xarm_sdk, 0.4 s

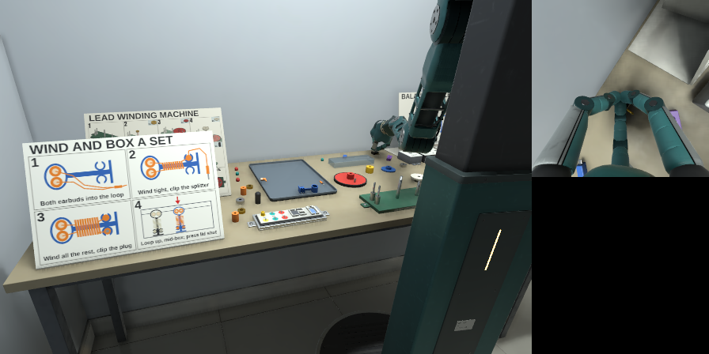R 648 -159 30, 57 -16 -81, -82 -22 -53, 0, tips 0 -8 152, 7 4 153, -6 4 152. Base. Camera -623 534 468, 91 -13 -40, -13 -99 1
arm.set_servo_cartesian([648.0, -159.3, 30.2, -146.6, -14.6, -84.6])
arm.set_gripper_position(0)
arm.move_thumb(0.0, -8.1, 152.4)
arm.move_index(6.8, 3.9, 153.0)
arm.move_middle(-6.5, 3.7, 152.5)
base.move(0.0, 0.0, 0.0)

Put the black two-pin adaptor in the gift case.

arm.set_servo_cartesian([634.0, -156.7, 28.0, -146.7, -14.6, -84.6])
arm.set_gripper_position(2)
arm.move_thumb(0.0, -4.8, 150.6)
arm.move_index(2.7, 1.9, 150.0)
arm.move_middle(-2.2, 0.9, 150.3)
